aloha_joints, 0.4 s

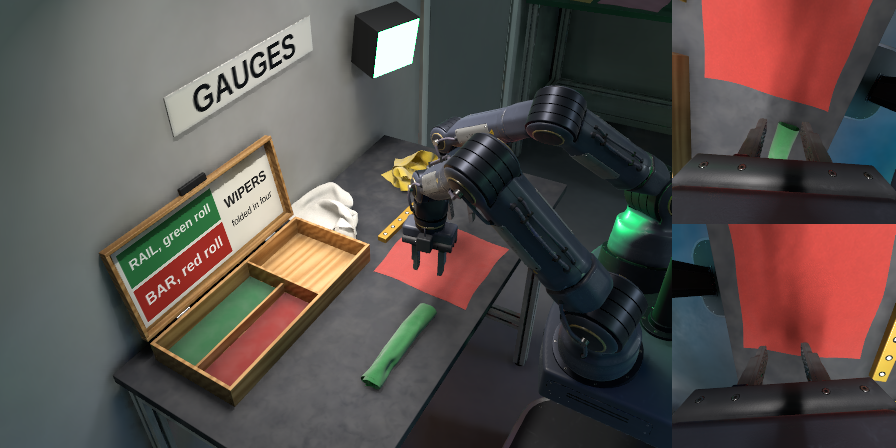R joints -51 65 -66 90 -142 -69 68, 472 -121 101, -18 -1 -98, 98 8 -18, 45. L joints -8 40 14 102 -37 52 -35, 450 89 102, 0 1 -100, -98 -17 0, 45. Torso joints 492. Base. Camera -35 1043 1068, 48 -62 -62, -82 -57 -7
[-0.136, 0.691, 0.243, 1.785, -0.638, 0.912, -0.606, 0.41, -0.885, 1.139, -1.151, 1.568, -2.471, -1.212, 1.179, 0.40, 0.492, 0.000, 0.000, 0.000]

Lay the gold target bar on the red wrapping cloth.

[-0.134, 0.689, 0.244, 1.786, -0.637, 0.910, -0.607, 0.41, -0.887, 1.140, -1.151, 1.568, -2.471, -1.213, 1.181, 0.40, 0.492, 0.004, -0.027, 0.007]
